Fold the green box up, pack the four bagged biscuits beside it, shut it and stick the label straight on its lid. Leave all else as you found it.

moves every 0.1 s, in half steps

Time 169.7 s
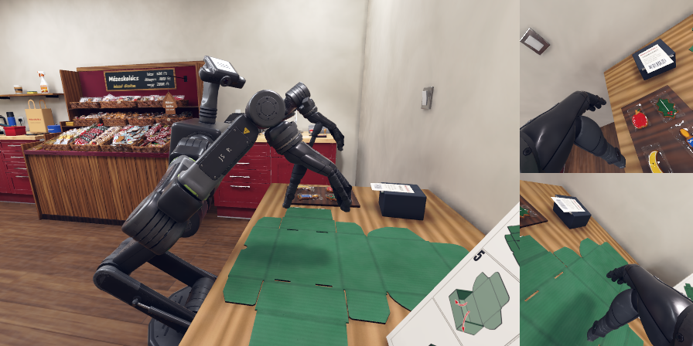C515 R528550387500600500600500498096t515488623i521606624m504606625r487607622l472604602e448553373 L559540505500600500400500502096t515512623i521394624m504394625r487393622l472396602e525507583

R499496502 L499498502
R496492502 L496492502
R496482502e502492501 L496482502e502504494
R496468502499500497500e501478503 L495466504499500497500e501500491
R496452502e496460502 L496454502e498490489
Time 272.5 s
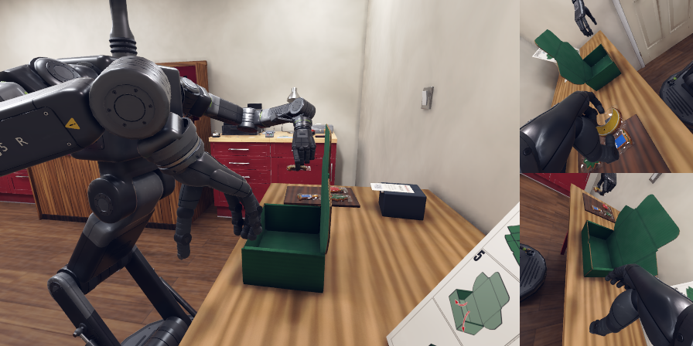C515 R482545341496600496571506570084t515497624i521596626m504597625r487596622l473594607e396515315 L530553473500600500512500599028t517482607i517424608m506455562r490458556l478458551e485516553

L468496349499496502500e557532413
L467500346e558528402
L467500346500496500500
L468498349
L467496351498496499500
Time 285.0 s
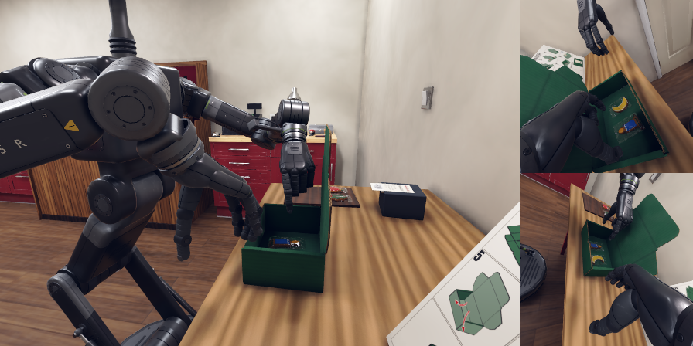C515 R483545341496600496571506570084t515497624i521596626m504597625r487596622l473594607e396515315 L515553401500600500505500600051t515499623i515409625m506457571r490460562l479460556e504525502

L534508676502506501500t500501500i500498500r500500502l500500502e476492652
L538506671500506500500m500500501r500500502
L556508647500506500500r500500502
L579514627502508501500r500500502
L602522606502508501500r500500502
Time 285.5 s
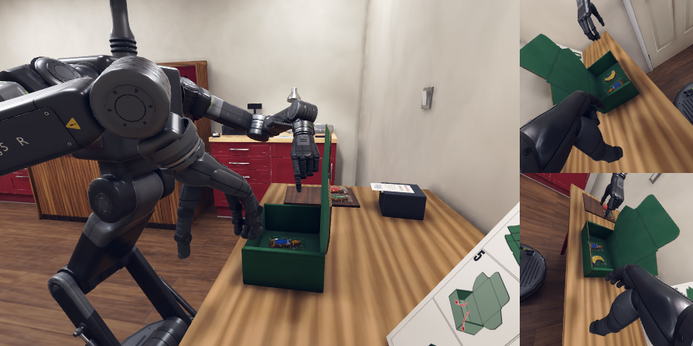C515 R482545341496600496571506570084t515497624i521596626m504597625r487596622l473594607e396515315 L528555442501600500510500599054t516500624i515406625m506457574r490460565l479461559e497522532

L618526597502506501500
L623526596500506500500
L621522597500506500500
L616526596
L604530586501504498500
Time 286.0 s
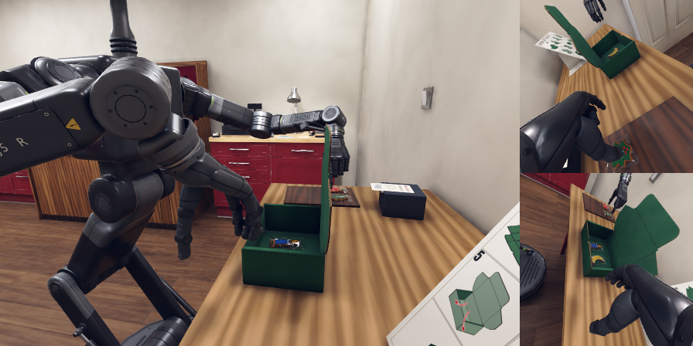C515 R483545341496600496571506570084t515497624i521596626m504597625r487596622l473594607e396515315 L557561466499600499515501599054t516500624i515406625m506457574r490460566l479461559e500519529

L562544551
L516556513
L492546494
L492520497
hold
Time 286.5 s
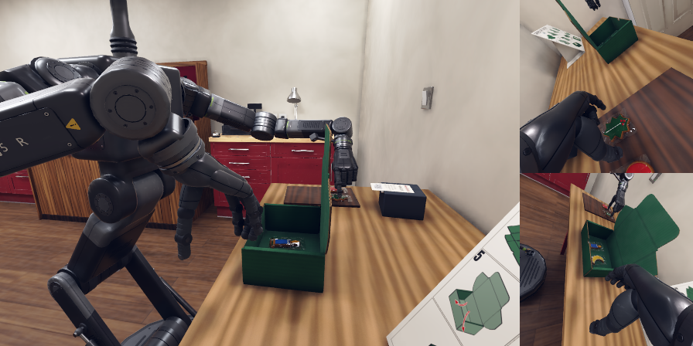C515 R483545341496600496571506570084t515497624i521596626m504597625r487596622l473594607e396515315 L565571472500600500516500599054t516500624i515406625m506457574r490460566l479461559e501521524

R499498502
hold
hold
L500512500500502500500t500497500i500503500
L503524499t500493496i500506497
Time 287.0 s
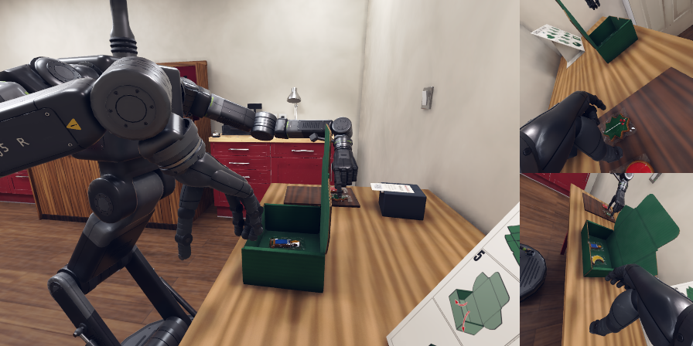C515 R483545341496600496571506570084t515497624i521596626m504597625r487596622l473594607e396515315 L565571472500600500516500599054t516500624i515406625m506457574r490460566l479461559e502521524

L504532501t500492493i500506496
L503526502i500506492
L499520502t500496494i500504493
L499516502t500494491i500504492
L497518501t500494491i500504492
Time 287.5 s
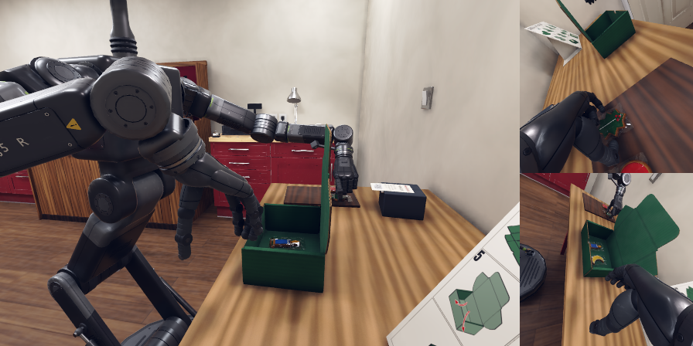C515 R483545341496600496571506570084t515497624i521596626m504597625r487596622l473594607e396515315 L566578472500600500517500599037t516489614i515417615m506457574r490460566l479461559e502523521

L499518502t500495493i500504493
Lt499500500i500501500
Lt499498502i500503503m500500499r500500499
L497502501t499497502i500505503m500500497r500500497l500500498
Lt500496501
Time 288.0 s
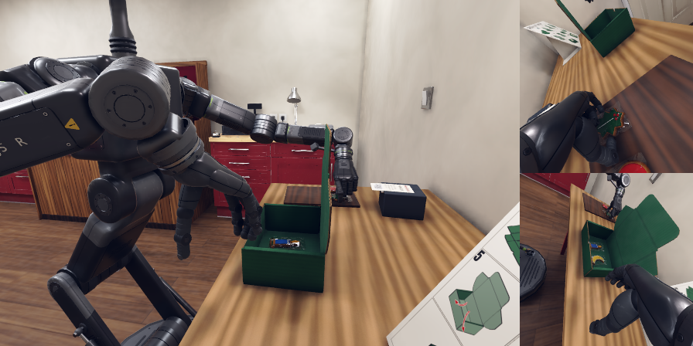C515 R482545341496600496571506570084t515497624i521596626m504597625r487596622l473594607e396515315 L566580472500600500517500599033t515487610i515419612m506457573r490460565l479461559e502523520

Lt500495499i500504499m500500497r500500497l501500497
Li501504499m500500497r500500497
L499508502m500500497r500500497l501499498
L499508502m500500497l500500498
L499500502
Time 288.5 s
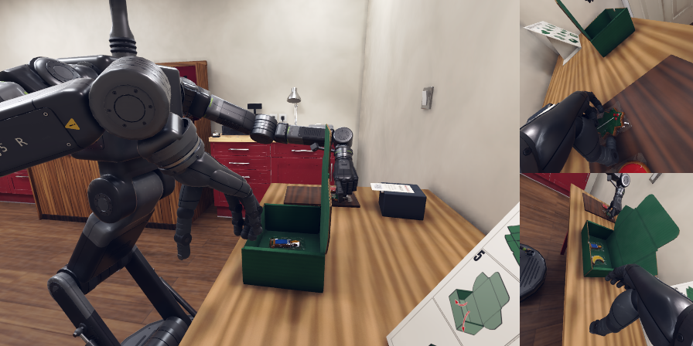C515 R482545341496600496571506570084t515497624i521596626m504597625r487596622l473594607e396515315 L566580472500600500517500599033t516486609i515419611m506457567r490460560l479460555e502523520

L498486503m500499498r500499498l500499498
L499470502e503484514
L499454502
L499440502m500500499r499499499
L497434501t500496500i500504500m500500498r499499499l500500499
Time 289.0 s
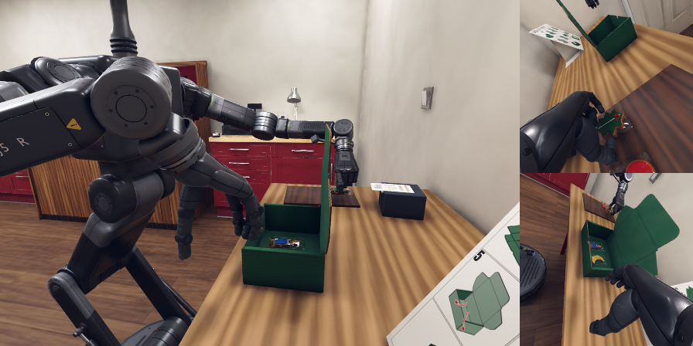C515 R483545341496600496571506570084t515497624i521596626m504597625r487596622l473594607e396515315 L566571472500600500517500598032t515485609i516420612m506456566r490458558l479459553e502520523

L497452501t501496500r500499498
Lm500499498r500499498l500499498
L499496502
Lt500496499
Lm500500499
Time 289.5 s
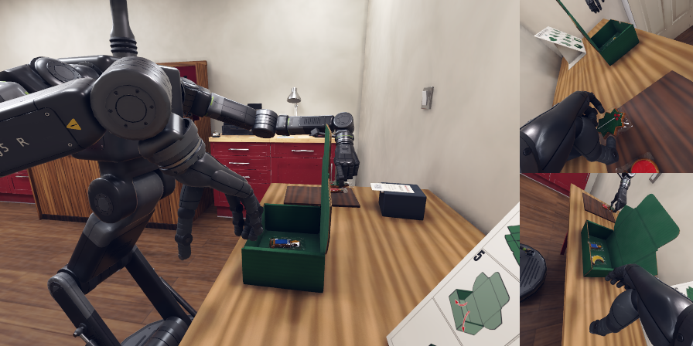C515 R483545341496600496571506570084t515497624i521596626m504597625r487596622l473594607e396515315 L566567472500600500517500599032t516485610i515420612m506455563r490458556l478458551e503518524

L477490492
L439476476500498500500
L403462465500496500500
L378454460
L369452454499496502500e466496566
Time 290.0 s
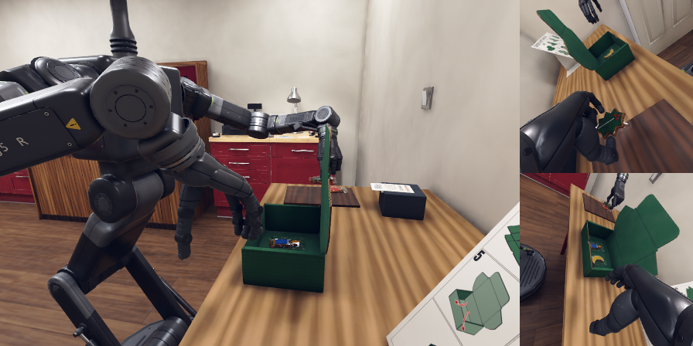C515 R483545341496600496571506570084t515497624i521596626m504597625r487596622l473594607e396515315 L546560464501600500515500599032t516485609i515420612m506455563r490457556l478458551e496520535

L373454442499496502500
L387460428499494502500
L410472400
L432482374499496502500
L455490355499496502500
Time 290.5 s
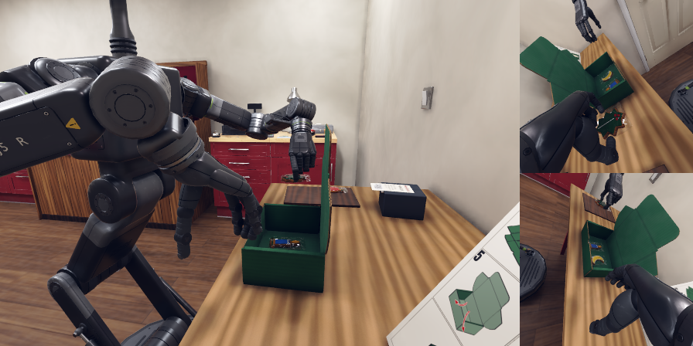C515 R482545341496600496571506570084t515497624i521596626m504597625r487596622l473594607e396515315 L524553441500600500511500599032t516485609i515420612m506455563r490457556l478458551e496521535

L467496344499494502500
L469498340500494500500
L468498342
L466492341498496499500
L466492341498494499500
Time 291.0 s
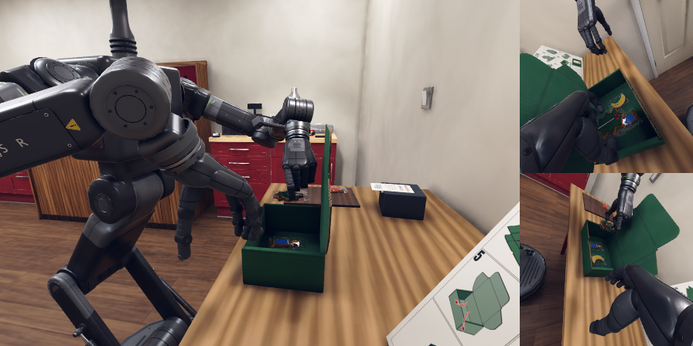C515 R483545341496600496571506570084t515497624i521596626m504597625r487596622l473594607e396515315 L517552405499600501508499600032t516485609i515420612m506455563r490457556l478458551e504524501

L467502351498494499500
L472522376e484494386
L484556427e480512436
L495586475e479534481
L501606506498498499500e477548506
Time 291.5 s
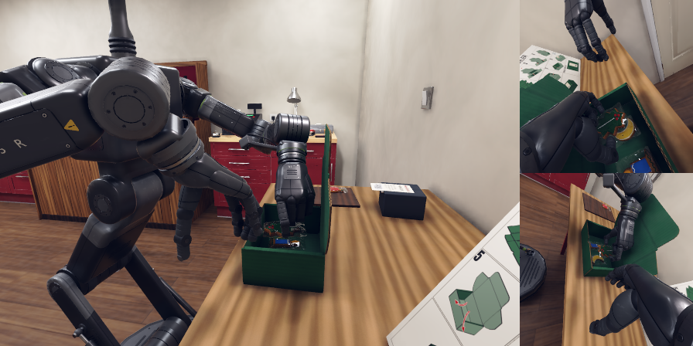C515 R482545341496600496571506570084t515497624i521596626m504597625r487596622l473594607e396515315 L511561379499600501505499600032t516485609i515420612m506455563r490457556l478458551e501525479

L502602511
L503574507
L501544503
L499518502
hold
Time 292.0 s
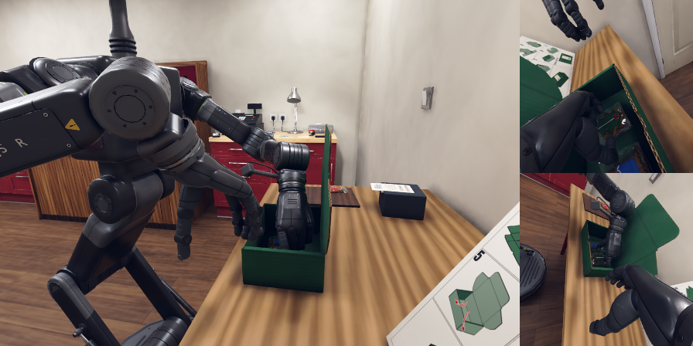C515 R483545341496600496571506570084t515497624i521596626m504597625r487596622l473594607e396515315 L512577380500600500505500600032t515485609i515421612m506455563r490457556l478458551e497533480

hold
hold
L499498504t500496500
L499494504t500498500i500502500
L499492504t500500501i500500501
L499490502t500501502i500499502
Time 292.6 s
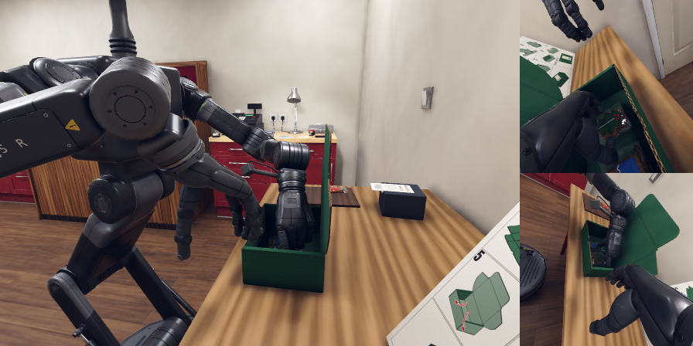C515 R483545341496600496571506570084t515497624i521596626m504597625r487596622l473594607e396515315 L512577380500600500505500600033t515485610i515420612m506455563r490457556l478458551e498532480

L499478502t499501503i500498504
L497458501t499502504i500498504
L498414496t500505508i500494509m500501504r500502502l500501501
L499378494t501509511i500491509m500501506r500501504l501502505
L504384527t501510509i500492507m500500506l500501503
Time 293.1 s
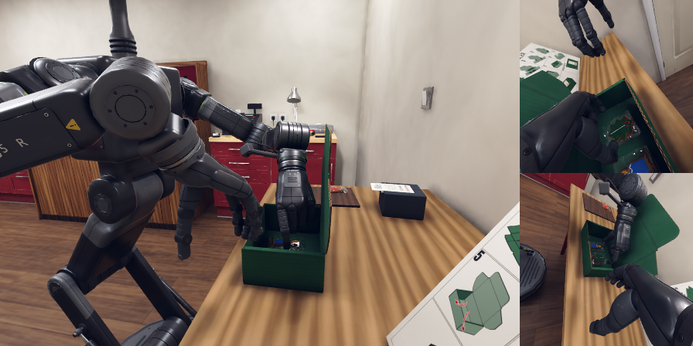C515 R483545341496600496571506570084t515497624i521596626m504597625r487596622l473594607e396515315 L512562379500600500504500600042t515492619i515412623m506456566r490459558l478459553e501526479

L512424573500498500500t503507505i500495503m500500506r500501507l501502505
L526470627500496500500t500504502m500500505r500501505l500501504e520496614
L534496659499494502500m500501504r500501505
L536506675m500500503
L532504670502496501500l500500501
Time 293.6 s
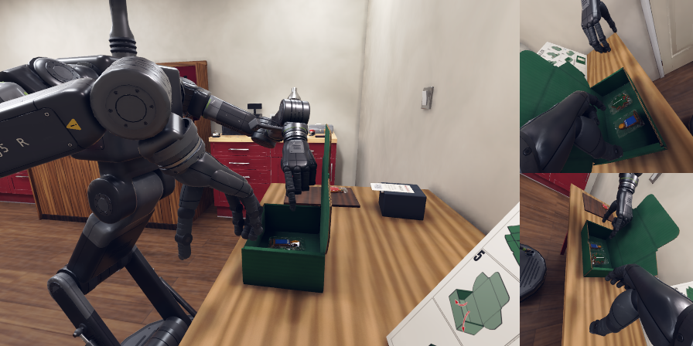C515 R483545341496600496571506570084t515497624i521596626m504597625r487596622l473594607e396515315 L518553408500600499501501600052t516499625i515407626m506456573r490460566l478461558e504525506

L532502665502496501500m500500501
L538502660502494501500l501500501
L557508646
L576512635500496500500
L591518623500496500500
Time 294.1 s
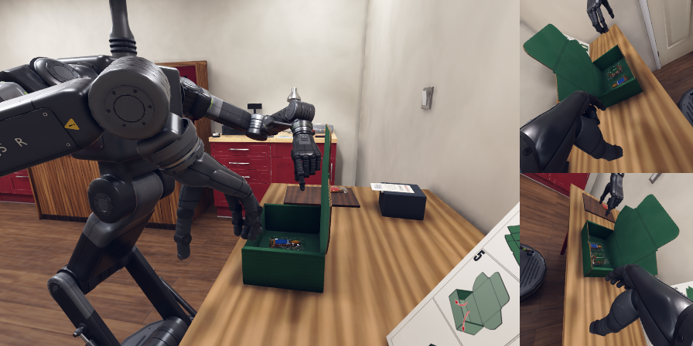C515 R482545341496600496571506570084t515497624i521596626m504597625r487596622l473594607e396515315 L527554442500600500498500600052t515499625i515407626m506456574r490460566l479461559e495522536

L596520619502494501500
L599520618502494501500
L596518619500494500500e496482521
L596518619e503482509
L599516623501496498500
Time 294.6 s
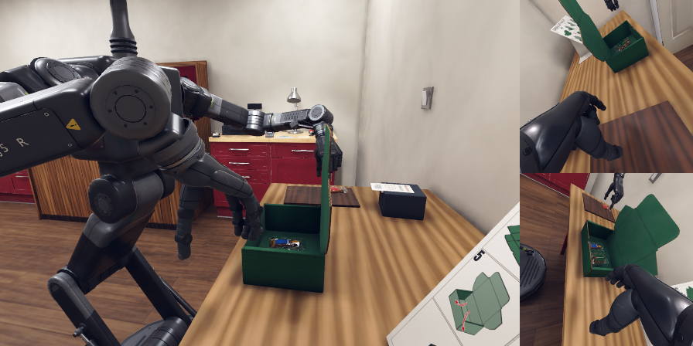C515 R483545341496600496571506570084t515497624i521596626m504597625r487596622l473594607e396515315 L554560475499600499493501600052t515499625i515407626m506456574r490460566l479461559e493518543

L596520619501496498500
L589526609501494498500
L551544565
L511556517
L493544493
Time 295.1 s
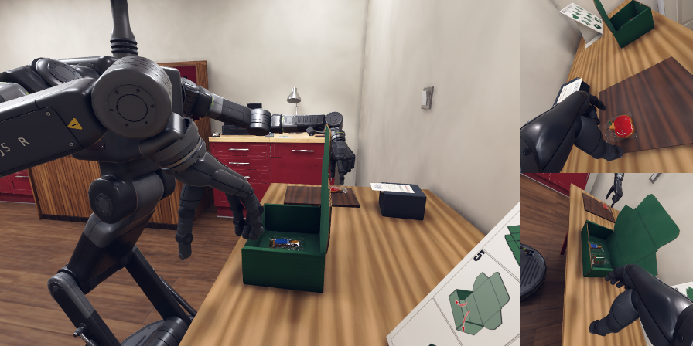C515 R483545341496600496571506570084t515497624i521596626m504597625r487596622l473594607e396515315 L570569495500600499490501599052t515499625i515407626m506456574r490460566l479461559e496518537

L493518493
hold
hold
hold
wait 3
L497500501
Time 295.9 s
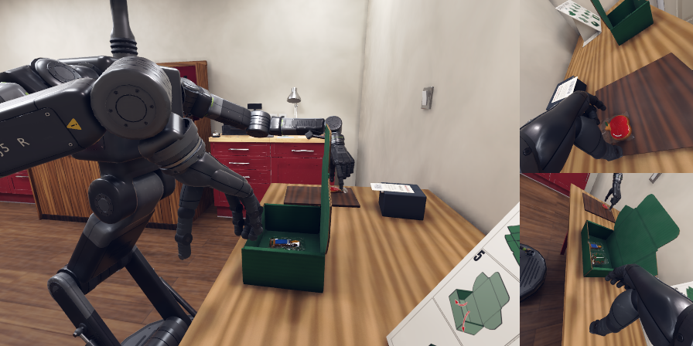C515 R483545341496600496571506570084t515497624i521596626m504597625r487596622l473594607e396515315 L569571494500600500490500599052t515499625i515407626m506456574r490460566l479461559e496519537

hold
hold
hold
L499510502t499499500i500501500
L499522502t499497499i500503499
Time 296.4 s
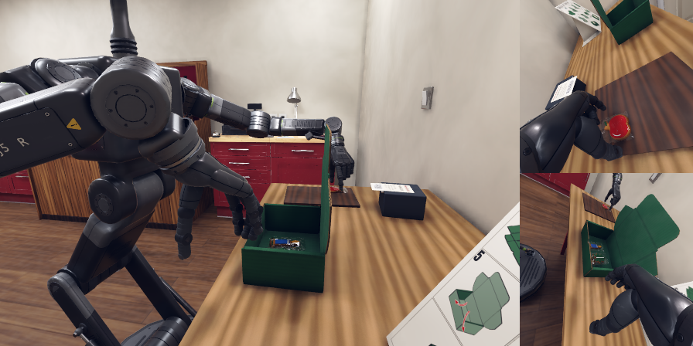C515 R483545341496600496571506570084t515497624i521596626m504597625r487596622l473594607e396515315 L569572494500600500490500599052t515499625i515407626m506456574r490460566l479461559e496520537

L499528502t500497499
L502524501t500497497i500504496
L501520503t500495493i500505493
L499516502t500496493i500504492
L497518501t500496494i500504492
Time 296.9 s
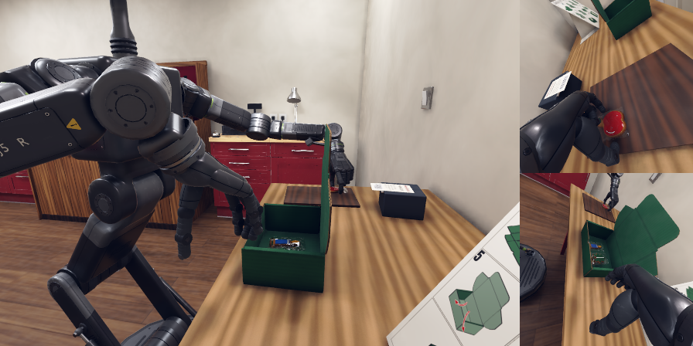C515 R483545341496600496571506570084t515497624i521596626m504597625r487596622l473594607e396515315 L569578494500600500490500599042t515493617i515416617m506456574r490460566l479461559e496522535

L498520499t500494491i500504493
Lt501493491i501505492
Lt501493493i501504494
Lt500498500i500501501
Lt499497502i500504503m500500498r500500499l500500499
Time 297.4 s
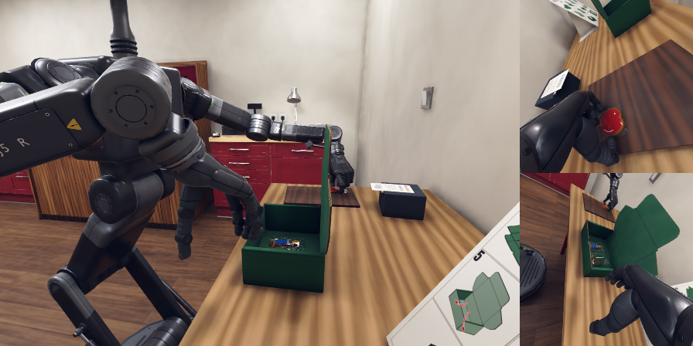C515 R483545341496600496571506570084t515497624i521596626m504597625r487596622l473594607e396515315 L569580494500600500490500599034t516487609i515419610m506456574r490460566l479461559e496523534

Lt499497502i501505502m500500497r500500497l500500497
Lt500495500i501505500m500500497
L499506502t500495499i501505499m500500497r500500497
Lm500500497r500500497l500500498
L499498502
L498486503m500500497r500499497l500499498
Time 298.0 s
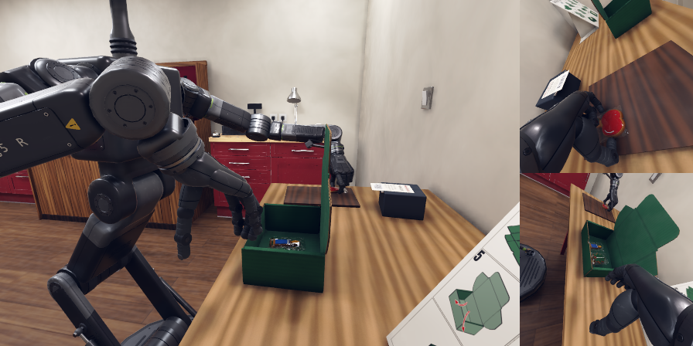C515 R483545341496600496571506570084t515497624i521596626m504597625r487596622l473594607e396515315 L569580494500600500490500599033t515487610i516420611m506456569r490460561l479461555e496523534

L498468503
L499454502
L498438499t500496500i500504499m500499498r500499498l500499498e504472515
L498434499
L499450502m500500497r500499498l500499498
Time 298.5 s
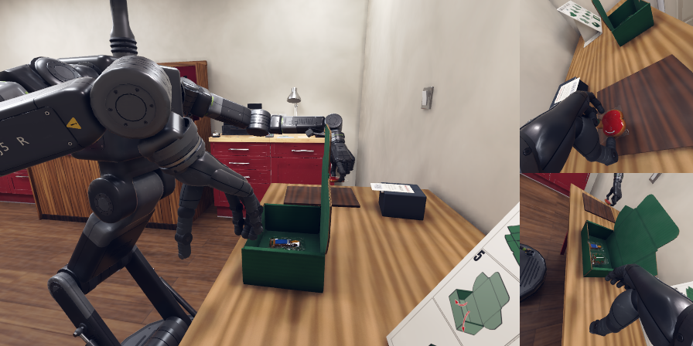C515 R483545341496600496571506570084t515497624i521596626m504597625r487596622l473594607e396515315 L569568494500600500490500599032t515485610i515421611m506455566r490459558l478459553e496518537

hold
Lm500500498r499499498l500499499
hold
hold
L458482484500502500500
L414468467500504500500
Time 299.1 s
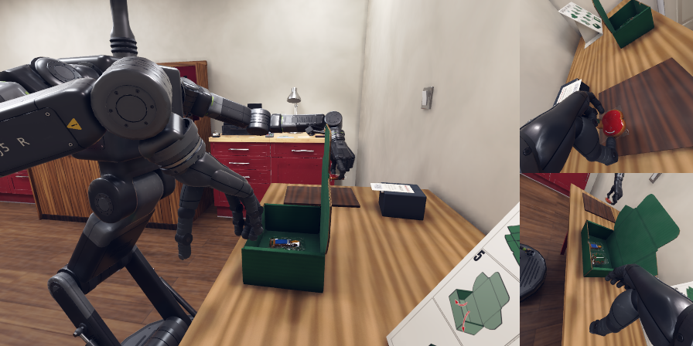C515 R483545341496600496571506570084t515497624i521596626m504597625r487596622l473594607e396515315 L569567494500600500490500599032t515485610i515421611m506455563r490458556l478458551e495517540

L380456457500506500500
L373454457
L376454449499504502500
L382460439499504502500
L403468419499506502500e495488511
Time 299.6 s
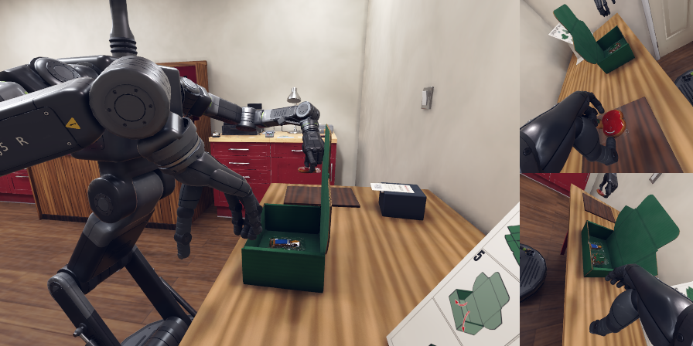C515 R482545341496600496571506570084t515497624i521596626m504597625r487596622l473594607e396515315 L538556481500600500494500600032t515485610i515421611m506455563r490458556l478458551e483515556

L421476398499506502500e519506479
L444486374499506502500e543526442
L459494355e559538412
L471498349500504500500
L471498349500506500500
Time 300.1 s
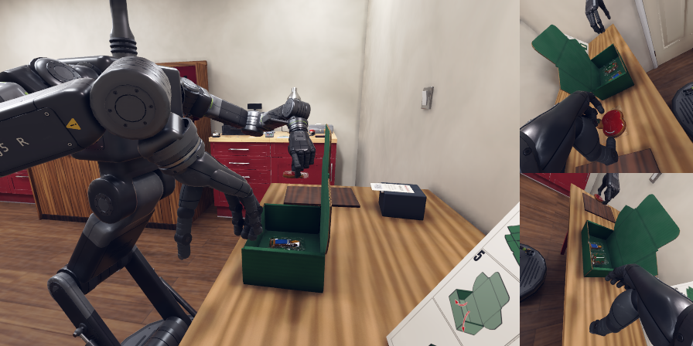C515 R483545341496600496571506570084t515497624i521596626m504597625r487596622l473594607e396515315 L526553454500600500498500600032t515485610i515421611m506455563r490458556l478458551e493520541

L470498350500506500500
L467498354498506499500
L468494349498504499500
L466490345498504499500
L468502359498504499500
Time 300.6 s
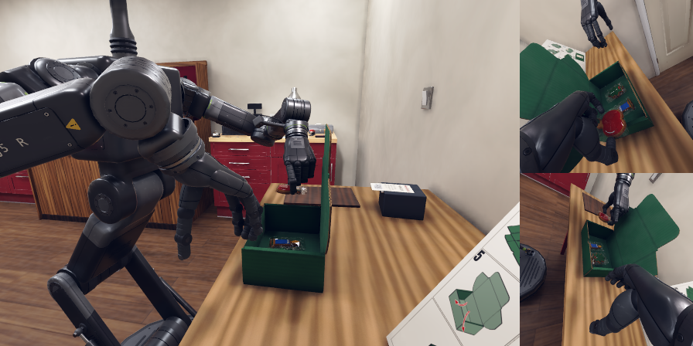C515 R483545341496600496571506570084t515497624i521596626m504597625r487596622l473594607e396515315 L519553416499600501502500600032t515485610i515421611m506455563r490458556l478458551e504525508

L475524390498504499500
L484558437
L494586479
L501600506e478538507
L501594510
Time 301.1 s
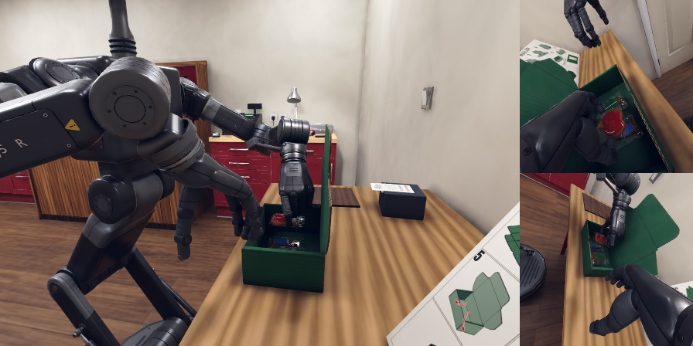C515 R483545341496600496571506570084t515497624i521596626m504597625r487596622l473594607e396515315 L514567397499600500505500600032t515485610i515421611m506455563r490458556l478458551e501531495

L500572507
L499550504
L501522503
L499506502
L498504503
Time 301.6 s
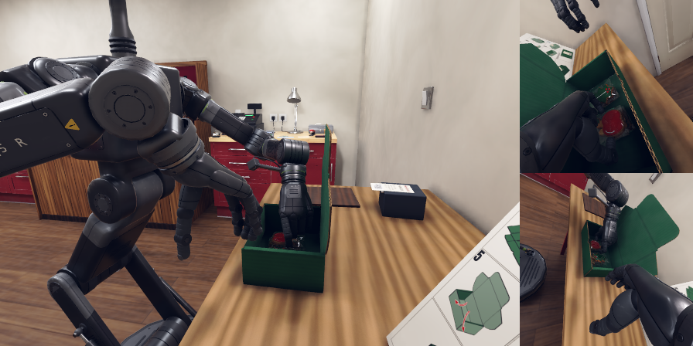C515 R482545341496600496571506570084t515497624i521596626m504597625r487596622l473594607e396515315 L515578397500600500505500600032t515485610i515422611m506455563r490458556l478458551e498535496

Lt500497500i500503500m500500501r500500501l501501501
hold
hold
R506496506509514501500 L499500504t500498500i500502500
R512494511516526501500 L499496504t500499500i500500499m500500499r500500499l500499499
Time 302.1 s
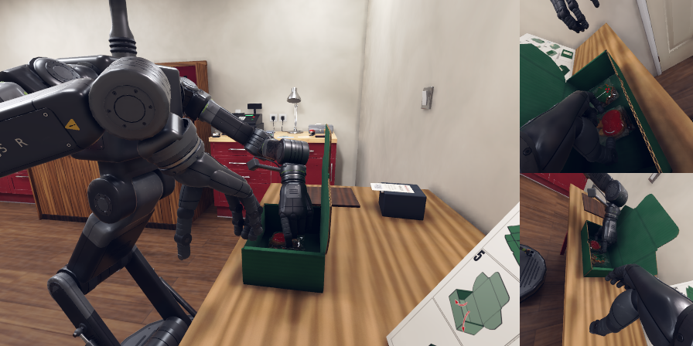C515 R483545341496600496572505570084t515497624i521596626m504597625r487596622l473594607e396515315 L515578397500600500505500600032t515485610i515422611m506455564r490458557l478459552e498535496

R517494514522534500500 L499492504t500501502i500499502
R517492514522534500500 L498490503t499502503i500498503
R517492514522536500500 L499484502t499503505i500498505
R514492514522534500500 L499470502t500502504i500497505m500500501l500501501
R514494514522534500500 L500428500t501506508i500496508m500501505r500501502l500502503
